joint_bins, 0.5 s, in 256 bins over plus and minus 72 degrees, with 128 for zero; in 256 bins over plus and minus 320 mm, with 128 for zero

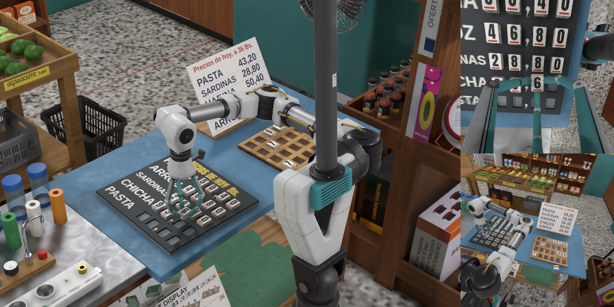R joints 93 8 -81 93 -94 99 111, 444 125 56, 0 0 -100, -90 45 0, 29, tips 0 -21 200, 18 11 200, -18 10 200. Torso joints 255. Base. Camera -830 1105 1383, 60 -56 -57, -67 -74 1

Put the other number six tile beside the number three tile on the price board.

128 126 127 126 127 127 130 21 128 128 128 128 128 128 128 128 128 128 128 128 128
